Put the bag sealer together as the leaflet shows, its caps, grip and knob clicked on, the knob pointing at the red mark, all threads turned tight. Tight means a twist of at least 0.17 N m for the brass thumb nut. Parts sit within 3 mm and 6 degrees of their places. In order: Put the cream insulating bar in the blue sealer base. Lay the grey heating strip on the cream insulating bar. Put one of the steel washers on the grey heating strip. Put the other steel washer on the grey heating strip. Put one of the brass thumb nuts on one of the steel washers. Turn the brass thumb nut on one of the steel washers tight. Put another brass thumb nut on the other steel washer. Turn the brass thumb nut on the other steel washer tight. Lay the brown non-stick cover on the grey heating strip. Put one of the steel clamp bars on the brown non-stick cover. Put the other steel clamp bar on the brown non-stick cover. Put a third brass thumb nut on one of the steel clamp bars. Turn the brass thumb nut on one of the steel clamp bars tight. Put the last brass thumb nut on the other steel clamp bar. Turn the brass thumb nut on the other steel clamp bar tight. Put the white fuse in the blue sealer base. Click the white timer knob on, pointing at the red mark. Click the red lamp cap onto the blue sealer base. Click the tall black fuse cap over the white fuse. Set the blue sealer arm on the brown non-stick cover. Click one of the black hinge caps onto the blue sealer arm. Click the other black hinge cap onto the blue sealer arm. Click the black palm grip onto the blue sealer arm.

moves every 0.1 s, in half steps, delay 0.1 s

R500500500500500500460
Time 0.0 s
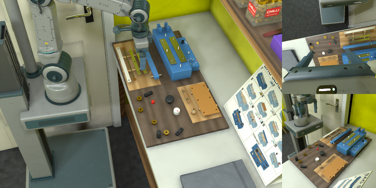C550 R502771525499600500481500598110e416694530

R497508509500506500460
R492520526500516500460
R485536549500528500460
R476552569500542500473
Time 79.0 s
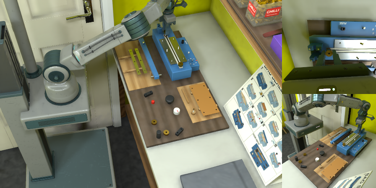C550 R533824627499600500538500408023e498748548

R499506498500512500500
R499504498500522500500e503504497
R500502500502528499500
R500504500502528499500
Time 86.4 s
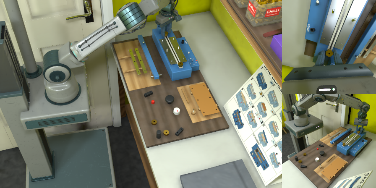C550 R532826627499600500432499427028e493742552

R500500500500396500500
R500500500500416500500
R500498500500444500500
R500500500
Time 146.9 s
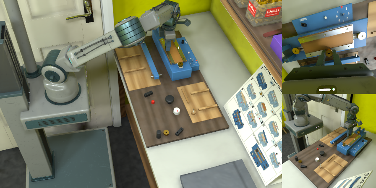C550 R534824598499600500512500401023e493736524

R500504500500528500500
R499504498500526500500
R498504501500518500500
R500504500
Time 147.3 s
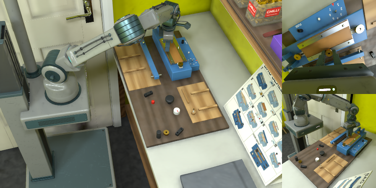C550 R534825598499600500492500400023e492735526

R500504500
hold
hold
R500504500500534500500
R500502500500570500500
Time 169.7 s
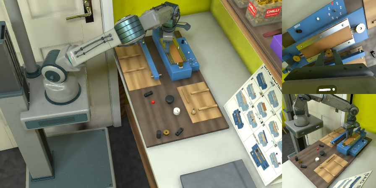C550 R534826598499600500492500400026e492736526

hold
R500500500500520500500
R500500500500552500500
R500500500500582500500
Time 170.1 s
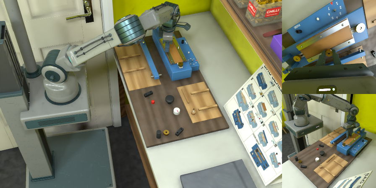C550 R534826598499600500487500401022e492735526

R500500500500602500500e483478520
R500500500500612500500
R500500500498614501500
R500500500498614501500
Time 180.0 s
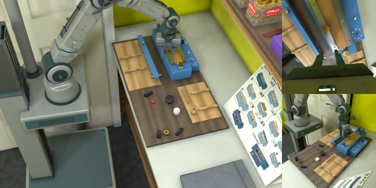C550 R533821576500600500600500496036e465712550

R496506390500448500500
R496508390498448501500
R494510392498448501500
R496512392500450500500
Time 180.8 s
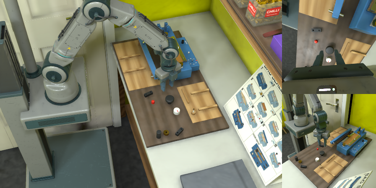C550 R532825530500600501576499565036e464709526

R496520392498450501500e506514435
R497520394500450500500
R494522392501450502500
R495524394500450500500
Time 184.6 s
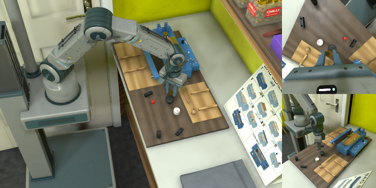C550 R537824527500600500411500545023e467714507

R516484594500420500500
R514486594500420500500
R516486594500420500500
R514488594501420502500
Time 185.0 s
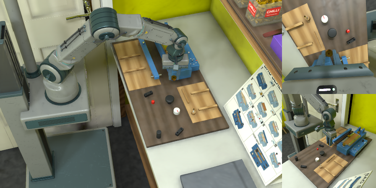C550 R540820547500600500401500488023e472716510

R516490594502420499500
R516494594502420499500e541534516
R516496594500420500500e545540521
R516500594500420500500
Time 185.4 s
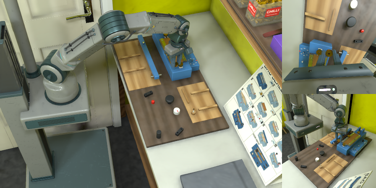C550 R543818566500600500424500435023e479722514

R514502594500420500500
R514504594500420500500
R516506594500420500500
R515508590502424499500
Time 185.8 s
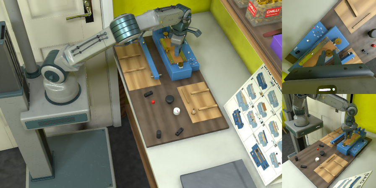C550 R546819586499600500472500404023e489731522

R512510582502430499500
R509512560500448500500
R505516536499468498500
R502510514
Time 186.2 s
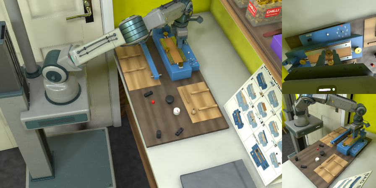C550 R548821601499600500516500401023e496741532

R501504504502496499500
hold
R500500500
hold
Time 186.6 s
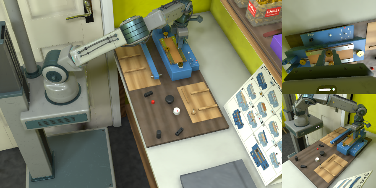C550 R548823602500600501520501402023e497742533

R498502501
R500506500498502501500
R500506500498512501500
R500504500500522500500
R499504498500528500500
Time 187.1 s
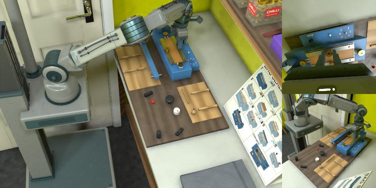C550 R548824602499600500514500401023e497743534

R499504498500528500500e502502499
R500504500500528500500
R500504500500526500500
R500504500500518500500
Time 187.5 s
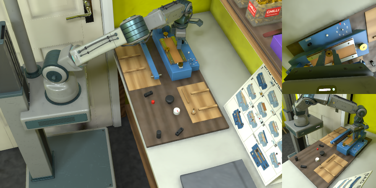C550 R548824602499600500494500400023e497742534

R500504500
R500504500
hold
R500504500
hold
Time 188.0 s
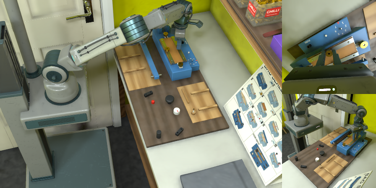C550 R548825602499600500488500401023e497742535

hold
R500502500500534500500
R500502500500570500500
R500502500500596500500
R500502500500608500500
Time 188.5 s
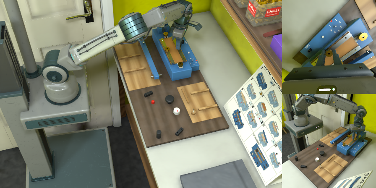C550 R548825602499600500457500409023e496741536

R500502500500612500500
R498502501500614500500
R498502501498614501500e486484521
R498502501498614501500
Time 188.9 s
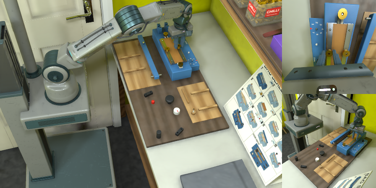C550 R548825602499600501405499469023e492736540

R498502501498614501500
R499502503500614500500
R499502503500614500500
R499502503500614500500
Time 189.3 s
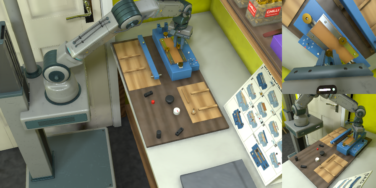C550 R548825602499600500412499548023e489733546

R498502501500614500500
R498502501500614500500e487492523
R498502501500614500500
R498502501500614500500
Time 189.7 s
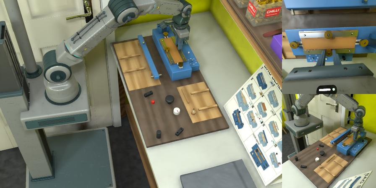C550 R548825602499600500476500597022e485730551

R499502503500614500500
R499500503500614500500
R499500503500614500500
R499500503500614500500
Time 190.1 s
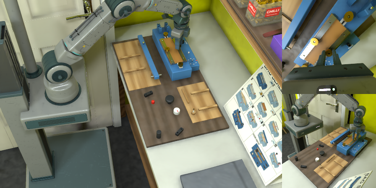C550 R548826602499600500555500583022e482729557

R499500503500614500500
R501500502500614500500e489500525
R501500502500614500500
R501500502500614500500
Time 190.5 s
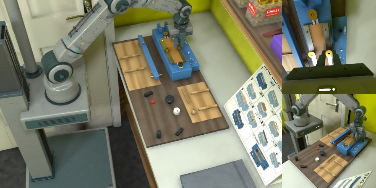C550 R548826602499600500599501516022e479728563

R501500502500614500500
R501500502500610500500
R500500500500594500500
R500500500500572500500
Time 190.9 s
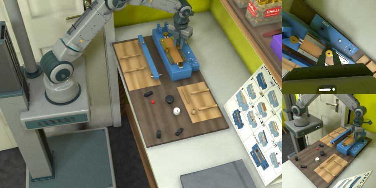C550 R548826602499600500580501440022e476729569

R501500502500540500500
hold
hold
hold
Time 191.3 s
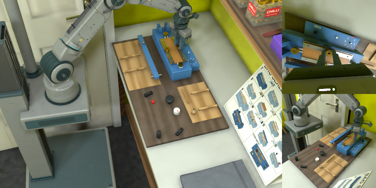C550 R548826602499600500563500422022e475729572

R501500502500500500510
R501500502500500500506
hold
hold
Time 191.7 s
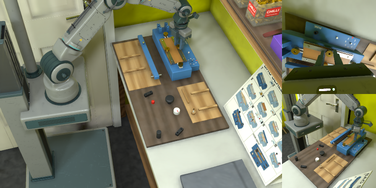C550 R548826603499600500563500422028e475729572

R499500498500480500500
R499500498500448500500
R499500498500418500500
R499500498500398500500
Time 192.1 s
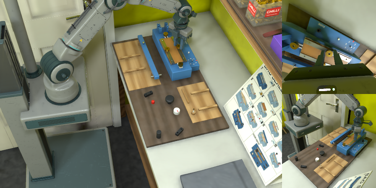C550 R548826602499600500580501439028e475729571

R500500500500388500500e518496465
R500500500501386502500
R500498500501386502500
R498500501500386500500
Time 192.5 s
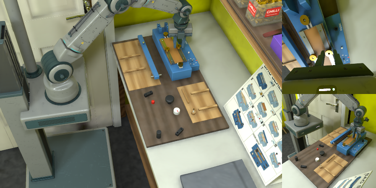C550 R548826602499600500599501515028e478728564

R498500501502386499500
R499500498501386502500
R501500497500386500500
R500500500500386500500
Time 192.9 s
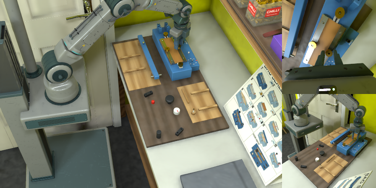C550 R548826602499600500556501583028e481728559

R498500501500384500500
R500500500501384502500e519512467
R500500500501386502500
R501500497500386500500
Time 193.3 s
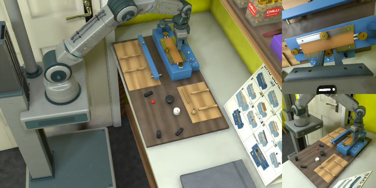C550 R547826602499600500476500597028e485730553

R500500500500386500500
R500500500500386500500
R500500500500386500500
R500502500500386500500
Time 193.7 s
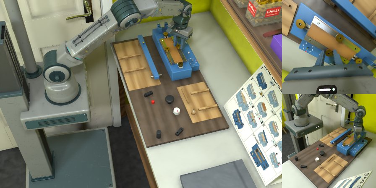C550 R548825602499600500413499549028e488732547

R500500500501386502500e521520468
R501500497501386502500
R501500497502386499500
R500500500502386499500
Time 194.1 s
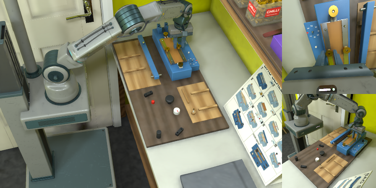C550 R548825602499600500405499469028e492736541

R498500501500386500500
R500500500500386500500
R500500500500396500500
R500500500500416500500e513520481
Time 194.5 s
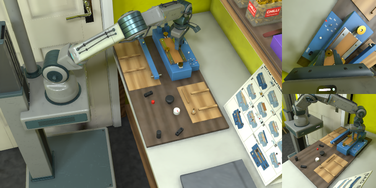C550 R548825602499600500458500409028e495739537

R500500500500446500500
R500500500500476500500
R500500500500494500500
hold
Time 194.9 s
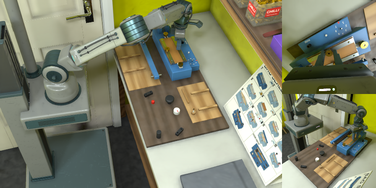C550 R548825602499600500490500401028e497742534

hold
R500500500500500500472
hold
hold
hold
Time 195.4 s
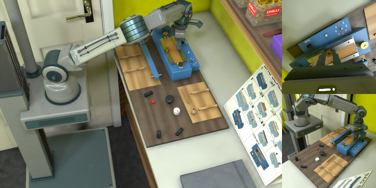C550 R548825602499600500490500401022e497742534

R500500500500520500500
R500500500500552500500
R500500500500582500500
R500500500500602500500
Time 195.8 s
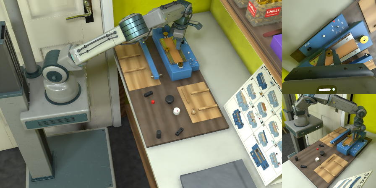C550 R548825602499600500466500406022e496741535

R500500500500610500500
R500500500500614500500e486482521
R500500500500614500500
R500500500500614500500
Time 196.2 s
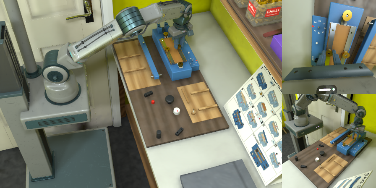C550 R548826602499600500409499458022e493737540

R500500500498614501500
R500500500498614501500
R500500500498614501500e487488523
R500500500500616500500
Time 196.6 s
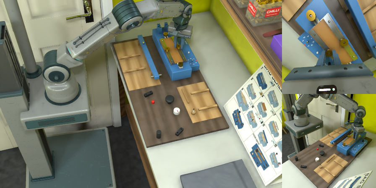C550 R548826602499600500408499538022e489733545

R500500500500616500500
R500500500498614501500
R500500500498614501500
R500500500500614500500
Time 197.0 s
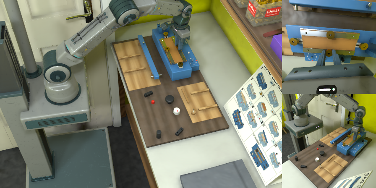C550 R548826602499600500466499594022e486731550

R500500500499614498500
R500500500497614499500
R500500500498614501500e487496523
R500500500500614500500
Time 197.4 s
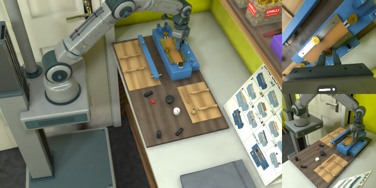C550 R548826602499600500546500589022e482729557

R500500500500614500500
R500500500500614500500
R500500500500614500500
R500500500498614501500
